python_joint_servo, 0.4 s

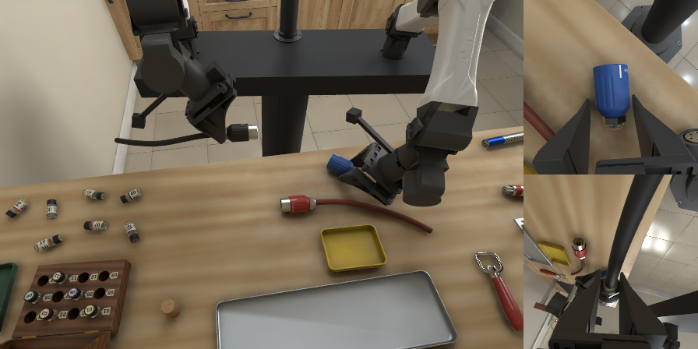R joints 10 14 106 44 56 -84, 429 -172 915, 12 60 -79, -97 -8 -22, 23. L joints 13 55 72 63 68 65, 438 111 801, -24 -33 -91, -81 58 1, 52. Camera 833 -88 1344, -58 0 -82, 1 100 -1
right.servo_j([0.179, 0.237, 1.858, 0.767, 0.969, -1.462])
right.gripper.move(0.023)
left.servo_j([0.223, 0.958, 1.264, 1.098, 1.186, 1.139])
left.gripper.move(0.052)

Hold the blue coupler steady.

right.gripper.move(0.013)
left.servo_j([0.231, 0.974, 1.285, 1.088, 1.151, 1.118])
